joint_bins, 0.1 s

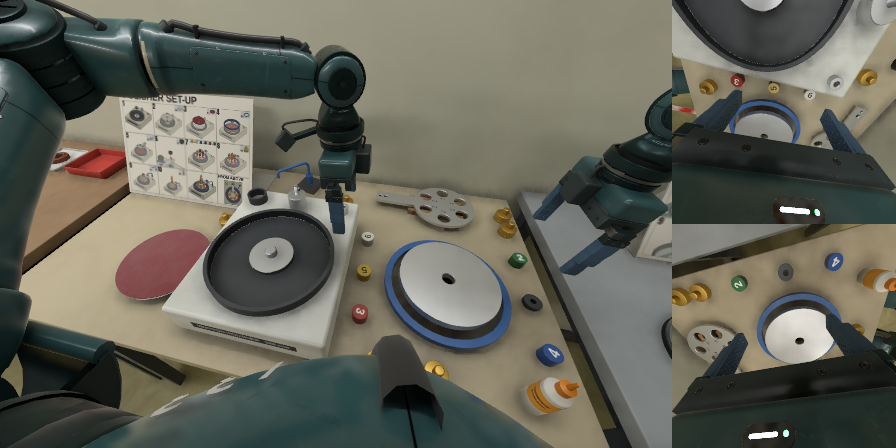R joints 114 59 -111 103 105 -85 -48, 451 -284 963, 0 8 -100, -100 0 0, 110. L joints 112 27 -106 98 110 -78 -24, 452 73 971, 0 -8 -100, 100 0 0, 110. Torso joints 337. Base. Head 12 45. Camera 109 17 1267, 69 15 -71, 21 -98 0

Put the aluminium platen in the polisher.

124 128 124 132 124 135 131 255 124 119 125 126 125 136 132 255 128 128 128 128 128 128
